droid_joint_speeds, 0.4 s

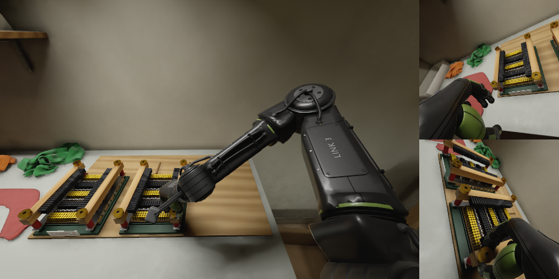R joints 114 38 -125 130 50 -56 92, 423 -98 123, 0 0 -100, 96 28 0, 26, tips 15 23 124, 23 65 125, 6 64 125, -10 40 66, -21 39 60. L joints 108 71 -90 118 75 -76 49, 469 298 260, 1 -1 -100, -100 0 -1, 40, tips 15 -19 124, 24 -74 125, 6 -74 125, -10 -40 66, -21 -40 59. Torso joints 447. Base. Camera 100 -43 587, 73 -42 -54, -50 -87 0

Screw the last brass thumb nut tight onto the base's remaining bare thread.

[-0.06, -0.19, 0.12, -0.01, 0.10, -0.48, 0.57, 0.94, 0.005, 0.062, -0.017, -0.002, -0.022, -0.008, -0.001, -0.022, -0.010, 0.000, 0.000, -0.007, 0.002, -0.001, -0.007, 0.00, 0.00, 0.00, 0.00, 0.00, 0.00, -0.01, 0.59, 0.000, 0.000, 0.000, 0.000, 0.000, 0.000, 0.000, 0.000, 0.000, 0.000, 0.000, 0.000, 0.000, 0.000, 0.000, -0.001, 0.000, 0.000, 0.000]
